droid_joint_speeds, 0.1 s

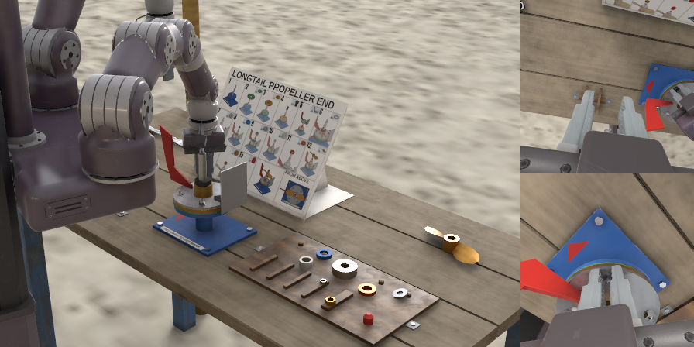R joints -49 69 20 47 0 44 -23, 406 206 104, 0 0 -100, 94 -33 0, 12. L joints 33 31 5 103 0 40 -18, 401 414 307, 0 0 -100, 26 -96 0, 30. Torso joints 856. Base. Camera -368 -1420 945, 45 79 -42, 87 -50 0

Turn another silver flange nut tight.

[0.00, 0.03, -0.02, -0.02, 0.00, 0.02, 0.59, 1.00, 0.00, 0.00, 0.00, 0.00, 0.00, 0.00, 0.00, 0.68, 0.000, 0.000, 0.000, 0.00]
